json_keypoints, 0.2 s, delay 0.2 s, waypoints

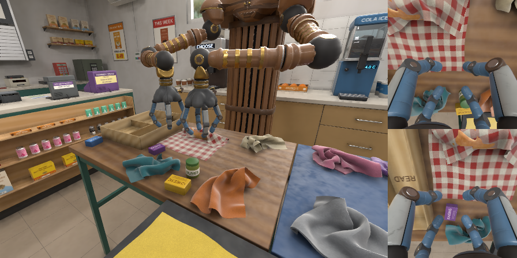R 660 -155 119, 0 0 -100, 71 71 0, 69, tips 0 -44 178, 44 0 179, 0 44 179, -45 0 179. L 660 31 119, 0 0 -100, -71 71 0, 69, tips 0 45 179, 44 0 179, 0 -44 179, -44 0 179. Base. Camera 1256 401 391, -77 -53 -36, -56 83 -2
{"right": {"points": [659.9, -155.0, 239.1, 628.4, -186.7, 119.1, 691.2, -123.7, 119.0], "thumb": [0.0, -44.2, 178.5], "index": [44.4, -0.3, 178.6], "middle": [0.1, 44.4, 178.6], "ring": [-44.8, 0.2, 178.6]}, "left": {"points": [660.5, 31.0, 239.2, 628.5, 62.8, 119.3, 691.5, -0.4, 119.0], "thumb": [0.0, 44.7, 178.9], "index": [44.1, 0.2, 178.6], "middle": [0.0, -44.2, 178.6], "ring": [-44.2, 0.1, 178.6]}, "base": [0.0, 0.0, 0.000]}

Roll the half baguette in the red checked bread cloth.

{"right": {"points": [661.4, -155.6, 229.1, 628.6, -186.6, 109.4, 691.1, -123.8, 108.7], "thumb": [0.0, -44.3, 178.5], "index": [44.0, -0.3, 178.5], "middle": [0.1, 43.9, 178.5], "ring": [-44.2, 0.2, 178.5]}, "left": {"points": [661.7, 31.4, 229.1, 628.7, 62.7, 109.5, 691.4, -0.3, 108.8], "thumb": [0.0, 44.1, 178.9], "index": [43.9, 0.2, 178.5], "middle": [0.0, -43.9, 178.5], "ring": [-44.0, 0.1, 178.6]}, "base": [-0.1, 0.2, 0.000]}
